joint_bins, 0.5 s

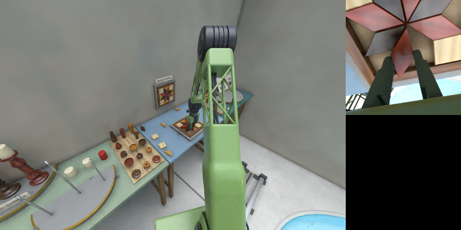R joints 12 38 118 -1 25 -42, 736 -149 40, 0 -1 -100, 51 -86 0, 34. Torso joints 554. Base. Head -12 36. Camera 26 176 721, 79 -17 -58, -21 -98 0

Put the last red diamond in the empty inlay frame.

128 131 129 128 124 128 63 128 128 128 128 128 128
